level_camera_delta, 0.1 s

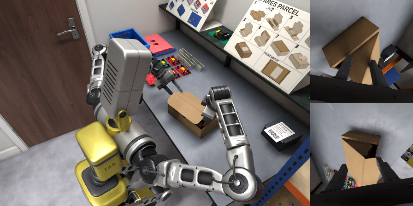R 216 679 607, 5 89 45, -51 41 -75, 68. L 97 762 820, 65 66 -37, 74 -67 9, 41. Base. Camera 876, -2 71 70, 100 3 0

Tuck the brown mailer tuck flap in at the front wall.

R474501529487514498514 L500501500500500500499 B500500500
